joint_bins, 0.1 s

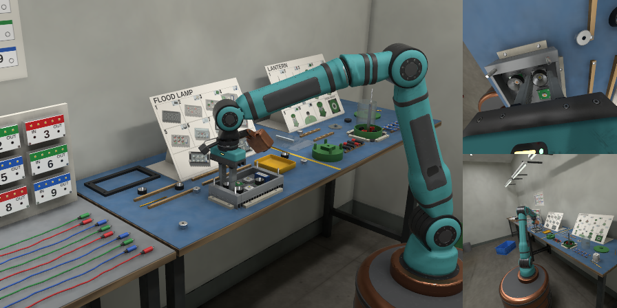R joints -50 14 95 0 71 142, 524 556 43, 0 0 -100, 100 -4 0, 29. Base. Camera -501 1696 730, 62 -70 -36, -75 -66 1

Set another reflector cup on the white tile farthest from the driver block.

128 128 128 128 128 128 102 128 128 128
